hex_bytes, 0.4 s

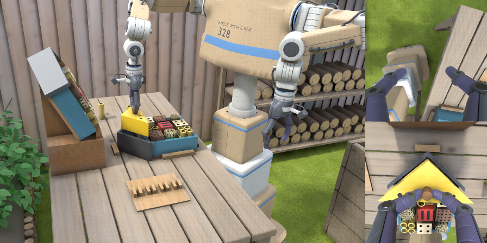R -161 544 1210, 0 100 0, -35 0 94, 12, tips 0 -13 145, 0 15 146. L 319 525 965, 0 100 1, -80 0 -60, 68, tips 0 42 146, 0 -42 146. Base. Camera 715, 2 44 90, 100 -4 0

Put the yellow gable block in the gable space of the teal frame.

8257F2903800800800FFF80080080080080080080480180280080080075A800800800800800800800800800
